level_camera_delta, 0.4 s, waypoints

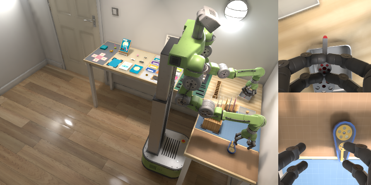R 763 1212 809, 0 100 0, -91 0 42, 64, tips 18 -40 147, 18 40 146, -18 40 147, -18 -40 146. L 1013 1229 1344, -1 100 -1, -65 0 76, 0, tips 18 8 130, 18 -5 130, -18 -9 133, -18 9 133. Base. Camera 1301, 2 68 74, 100 -3 0

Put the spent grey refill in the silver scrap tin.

R500500500t500500500i500500500m500500500r500499500 L512506530501482500500t500499499i500502498m500507496r500493496 B500500500
